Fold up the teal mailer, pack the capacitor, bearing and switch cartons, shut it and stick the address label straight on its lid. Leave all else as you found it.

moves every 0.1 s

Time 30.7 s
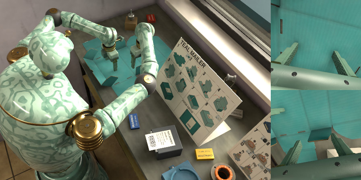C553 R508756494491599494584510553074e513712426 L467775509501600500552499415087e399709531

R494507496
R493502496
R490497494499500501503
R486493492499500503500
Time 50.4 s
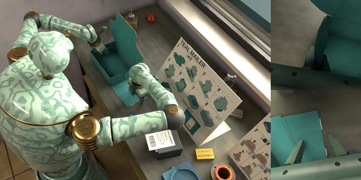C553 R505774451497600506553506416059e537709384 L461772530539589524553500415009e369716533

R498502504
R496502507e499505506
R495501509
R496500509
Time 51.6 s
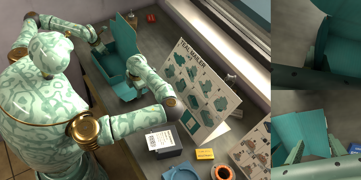C553 R502764457497600504553505415062e535703389 L461773530539589524553500415010e369716533

R489481519
R488485520
R490489518
R494491513
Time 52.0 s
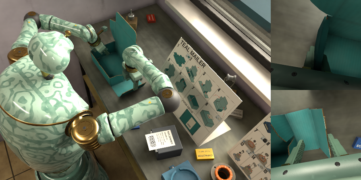C553 R498757463497600505553506415059e533698396 L461773530539589524553500415009e369716533

R501494500502500501500
R510495486503500502487
R518495474504500503500
R522497469505500503478
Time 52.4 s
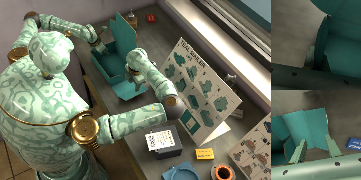C553 R502755456494599510553511416033e535698388 L461773530539589524553500415010e369716533

R522506468505500504500
R519517471505500504484
R513528481504500503500
R507534490502500502495
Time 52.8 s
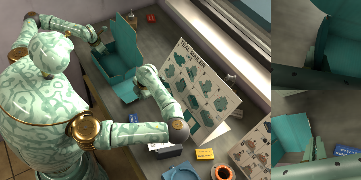C553 R509763445490598517552520417000e539706369 L461773530539589524553500415010e369716533

R503531498501500501500
R500524501
R500514502
hold
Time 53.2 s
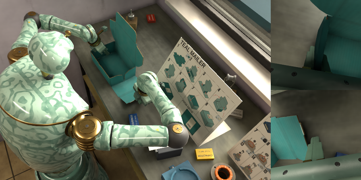C553 R509772445489598518552521417000e539712367 L461773530539589524553500415009e369716533

hold
hold
R497499507
R494496513
R492486520502500498500
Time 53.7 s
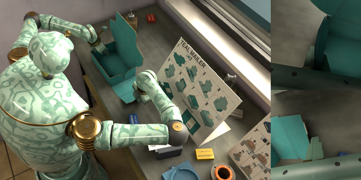C553 R508771447489598518552521417000e539712370 L461773530539589524553500415009e369716533

R492475525505500495500
R490471533508499493500
R490473537509499492516
R490472536511499491500e495489526
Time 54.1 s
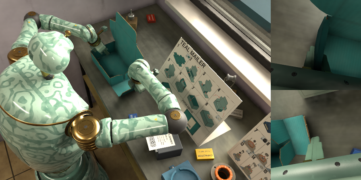C553 R504759459498596527555524420001e538705379 L461773530539589524553500415010e369716533

R489473537513499489540
R487483540513499489534
R485493542513499491529
R486505537510499493500
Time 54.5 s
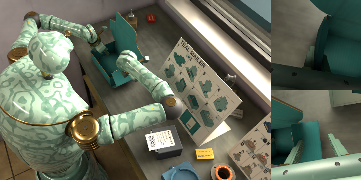C553 R498751475512589544560529425070e534703392 L461773530539589524553500415010e370716533

R487511529507499495500
R488510520505499496500
R487506512503499496487
R489504509501500496500
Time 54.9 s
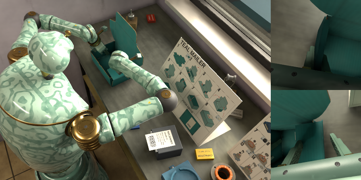C553 R492754483518584551563530429066e531705401 L461773530539589524553500415009e369716533

R491503509500501497469
R494503509499501498500
R497502507498501499500
R499502504
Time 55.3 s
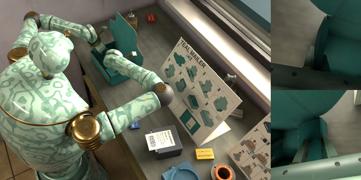C553 R489755486522584550563527427036e528704407 L461773530539589524553500415009e370716533

hold
R501502502
hold
hold
R501502502
R500502503
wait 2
R501505503498501499500
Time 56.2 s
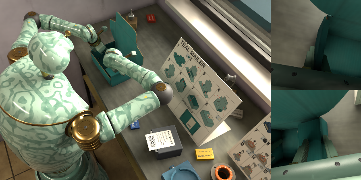C553 R489755487522584550563527427036e527704408 L461773530539589524553500415009e369716533

R501508503496502498500
R501512503495503497500
R501515503494504496500
R502516503493504496500
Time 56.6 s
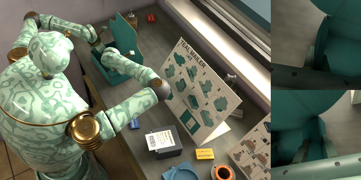C553 R489758487528586543560519423036e524702412 L461773530539589524553500415009e370716533

R501514503494503497500
R501514503494503497500
R501513502494503497500
R502514501494504497500
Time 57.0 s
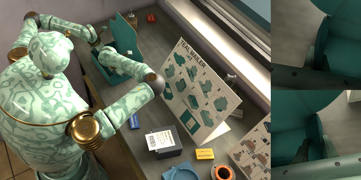C553 R490762487535588533557508418036e520701418 L461773530539589524553500415010e370716533

R504514499494504497490
R504512497495503497500
R504508496497502498483
R505507496
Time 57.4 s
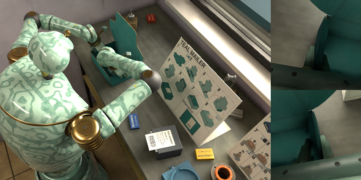C553 R491766486540588526553500415022e517701421 L461773530539589524553500415010e370716533

R504505496499500501490
R504502497499500501490
R503499499499500500492
R502498499
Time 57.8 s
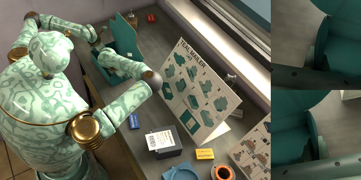C553 R491767485540588525553500415012e518701420 L461773530539589524553500415009e369716533

R502498500
hold
hold
hold
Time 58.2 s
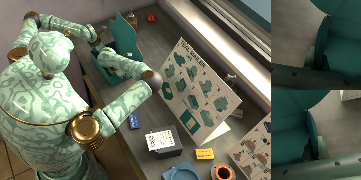C553 R491767485540588525553500415011e518701420 L461773530539589523553499415010e369716533

hold
R502498501
hold
hold
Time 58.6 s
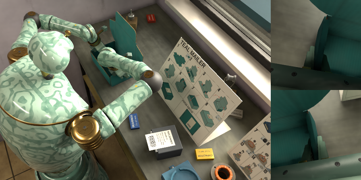C553 R491766485540588525553500415010e518701420 L461773530539589523553499415010e369716533

hold
R502500501
R502504501
R502508501
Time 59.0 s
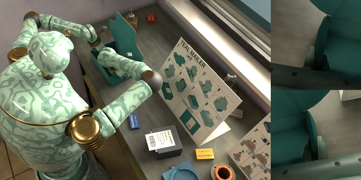C553 R492767484540588525553500415009e518701420 L461773530539589524553500415010e369716533

R501510501
R501513501
R501515501
R501514501
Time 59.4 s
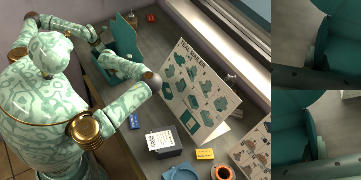C553 R492770484541588525553500415009e518703420 L461773530539589524553500415010e370716533

R501513501
R501514501
R501516501
R501518501
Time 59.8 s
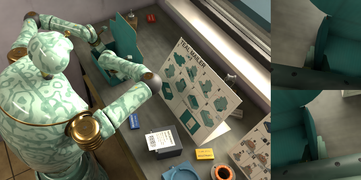C553 R492771484540589524553500415009e518704420 L461773530539589524553500415009e370716533

hold
R502515502
hold
hold
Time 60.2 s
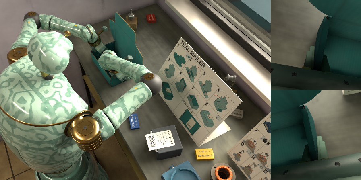C553 R491772484538589524553500415009e518705420 L461773530539589524553500415010e370716533

R503513502 L502512500
R503508502 L502508500
R503503502501499498521 L502505500
R503502502 L502504500
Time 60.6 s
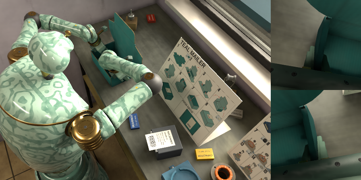C553 R491772484538589523553499415016e518704420 L461773530538589524553500415010e370716533

R503502502
hold
R502501501
R500493500500500501500e501498499
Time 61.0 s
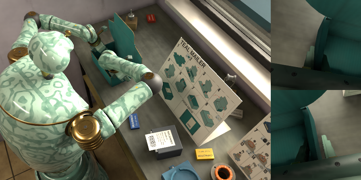C553 R491771484539589524554500416030e518704420 L461772530539589524553500415010e369716533

R498482499498500503500e502491497
R495469497496500505500e501481496 L502504500
R494461496495500507500e500476495 L501504500501500499505
R493458495495500507500 L501503500
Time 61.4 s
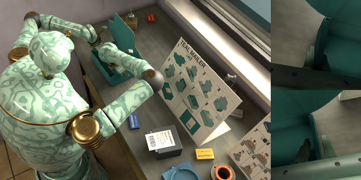C553 R490759483533592520553500415030e519697418 L461772530539589524553500415010e369716533

R492460494495500507500 L502503499501500499504
R488471487497500505500 L505503492501501499500
R485482478498500504505 L510503483
R480485468498501503500 L515503474501502499500
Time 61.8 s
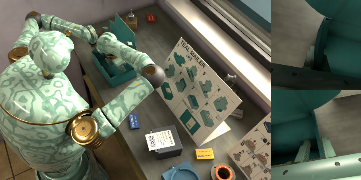C553 R485746478525595516554500416031e519687415 L463772527539589524552500414010e372716533

R476484463497501503513e501480489 L517503468501503499500
R477486466497500503500e500482489 L518504466e528501500
R483489473498500503506e500485490 L518504466501502499500
R491494484e498490495 L519504465501503499500
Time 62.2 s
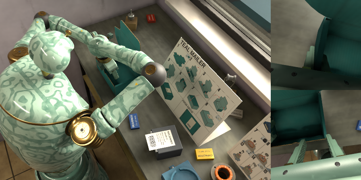C553 R476740464521597514553500415050e519679410 L470772514540589522549500413009e383716533

Re500499499 L519504465501503499500
L518504466501502499500
L518504467501502499500
R500500500 L516504471501502498500
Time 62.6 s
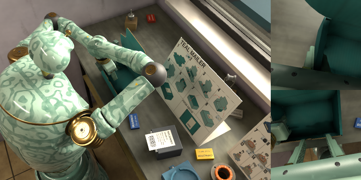C553 R475740463521597513553500415050e519678410 L478772501541589521545500411010e397716531

L512504477501502499500
L507504486
hold
hold
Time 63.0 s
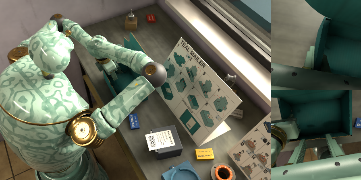C553 R475740463521597513553500415050e519678410 L481772495541589520544500410009e402716529

hold
hold
hold
R499500499
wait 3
L500500500500500500500
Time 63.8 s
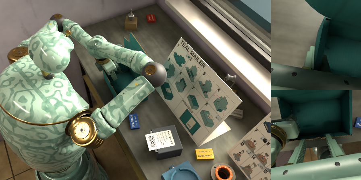C553 R474740463521597513553500415050e519678410 L481772495541589520544500410009e402716529

hold
hold
hold
hold
L500500499500500500521
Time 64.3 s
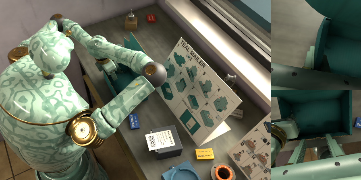C553 R475740463521597513553500415050e519678410 L481772495541589519544499410009e402716529

hold
hold
hold
R502500497 L499498499501500500500
R509500490500502500500 L497489498501500501500
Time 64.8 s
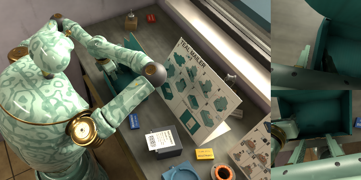C553 R475740462521597513553500415050e519678409 L481772495541589519544500410030e402716529

R518501482500503500500 L495476496499500504500
R527502473500504500500 L492461495496500507500
R533502468499506501504e523505460 L489454496495499509500
R535502466499507501500e522507456 L485456504496494508500
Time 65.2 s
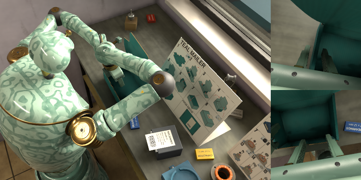C553 R486740452521597512548500412054e527679397 L478758493533593516544500410030e403704529

R535502465499506500503e520508453 L481465512497489506503
R535502465499506500500e517511452 L478478521498485503500
R534502466499506500500 L476488526499482501508
R535503466499506500500 L475493528500481501500
